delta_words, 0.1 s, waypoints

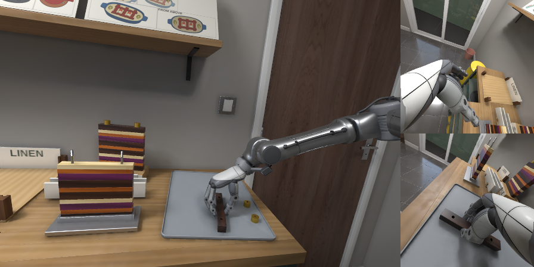R 97 360 536, 0 99 -12, -100 0 1, 19, tips 16 33 134, 25 68 135, 7 68 134, -11 67 132. L -369 15 164, -12 59 80, 86 -33 38, 104, tips 9 10 133, 25 -112 135, 7 -113 135, -11 -113 131. Base. Camera 386, 2 21 98, 100 -9 0

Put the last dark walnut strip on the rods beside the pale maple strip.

R up 4 tipnear 1 cw 1 close 14t502521493i498487495m499495498r500495498 L right 0 tipaway 0 B500500500
